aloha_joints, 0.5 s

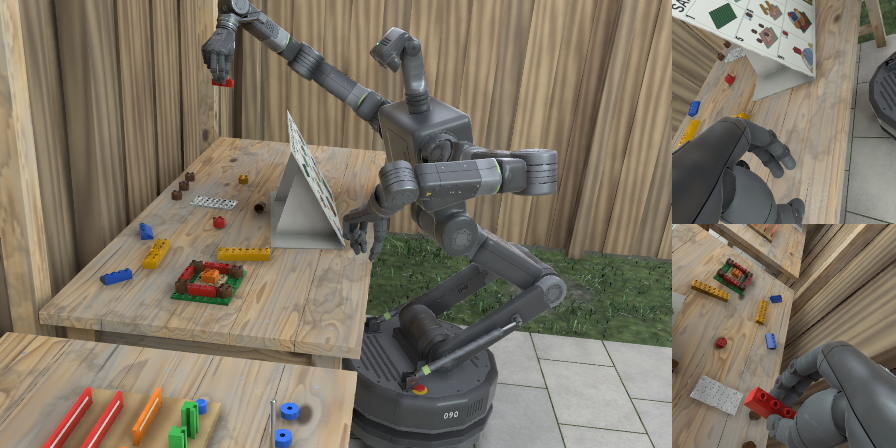R joints 138 41 -87 56 120 -93 -30, 600 -264 351, 0 0 -100, 56 83 0, 10, tips 15 33 124, 24 59 125, 7 58 125, -10 42 56, -22 42 50. L joints 42 106 -27 101 140 -76 -77, 387 438 106, 0 0 -100, -26 96 0, 28, tips 15 -25 124, 24 -68 125, 6 -68 125, -10 -40 66, -21 -39 60. Torso joints 116. Base. Camera 886 1690 724, -30 -88 -38, -95 30 6
[0.731, 1.846, -0.479, 1.764, 2.438, -1.326, -1.341, 0.29, 0.015, -0.025, 0.124, 0.024, -0.068, 0.125, 0.006, -0.068, 0.125, -0.010, -0.040, 0.066, -0.021, -0.039, 0.060, 2.415, 0.708, -1.519, 0.975, 2.090, -1.616, -0.531, 0.11, 0.015, 0.033, 0.124, 0.024, 0.059, 0.125, 0.007, 0.058, 0.125, -0.010, 0.042, 0.056, -0.022, 0.042, 0.050, 0.116, 0.000, 0.000, 0.000]

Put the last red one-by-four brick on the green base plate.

[0.731, 1.846, -0.479, 1.764, 2.438, -1.326, -1.341, 0.29, 0.015, -0.025, 0.124, 0.024, -0.068, 0.125, 0.006, -0.068, 0.125, -0.010, -0.040, 0.066, -0.021, -0.039, 0.060, 2.428, 0.715, -1.528, 1.014, 2.062, -1.585, -0.445, 0.00, 0.016, 0.054, 0.116, 0.021, 0.048, 0.121, 0.006, 0.047, 0.120, -0.011, 0.043, 0.055, -0.022, 0.042, 0.050, 0.116, 0.000, 0.000, 0.000]
